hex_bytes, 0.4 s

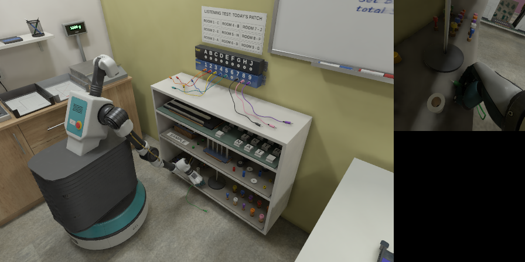R -8 1391 1269, 25 93 28, 67 4 -74, 2, tips 17 35 107, 18 60 107, 6 44 74, -10 40 66, -21 39 59. Base. Camera 1549, -2 58 81, 100 3 0

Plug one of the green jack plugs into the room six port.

800800800800800800FFF81283F7CE8107CC7D38017FD7DD8027FB7E28038027DE800800800
